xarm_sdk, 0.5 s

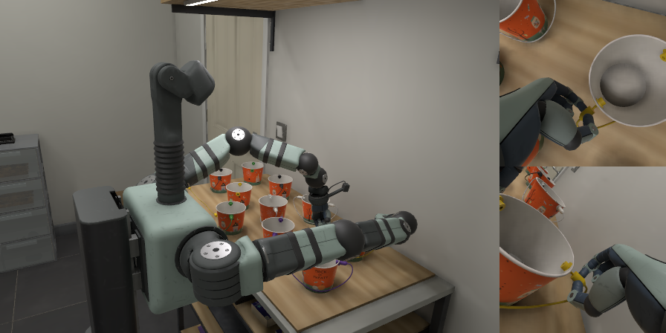R 724 -45 85, 17 35 -92, 53 75 39, 1, tips 15 28 90, 16 46 92, 6 38 53, -9 36 47. L 588 29 84, -6 -63 -77, -37 -70 61, 1, tips 15 -28 91, 15 -46 92, 6 -38 53, -8 -36 47. Base. Camera -181 -767 677, 47 82 -32, 87 -50 2
right.set_servo_cartesian([724.0, -45.1, 85.3, 157.3, -3.4, 146.1])
right.set_gripper_position(12)
right.move_thumb(14.8, 28.5, 90.4)
right.move_index(15.5, 46.3, 91.7)
right.move_middle(5.6, 38.0, 53.0)
right.move_ring(-8.7, 35.8, 47.0)
left.set_servo_cartesian([588.4, 29.1, 84.3, 141.7, -10.9, -19.3])
left.set_gripper_position(11)
left.move_thumb(15.1, -28.4, 90.6)
left.move_index(15.5, -46.3, 91.9)
left.move_middle(5.6, -37.7, 53.1)
left.move_ring(-8.2, -35.8, 47.0)
base.move(0.0, 0.0, 0.0)

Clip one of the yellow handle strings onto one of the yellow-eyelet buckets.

right.set_servo_cartesian([717.9, -41.3, 85.0, 157.3, -3.5, 146.6])
right.set_gripper_position(4)
right.move_thumb(16.6, 44.4, 82.9)
right.move_index(19.2, 30.3, 80.4)
right.move_middle(5.6, 38.1, 53.0)
left.set_servo_cartesian([594.1, 25.5, 84.9, 141.7, -10.9, -18.9])
left.set_gripper_position(0)
left.move_thumb(16.1, -43.4, 82.6)
left.move_index(19.8, -29.6, 79.0)
left.move_middle(5.6, -37.8, 53.1)
left.move_ring(-8.2, -35.8, 46.9)
base.move(0.0, 0.2, 0.0)
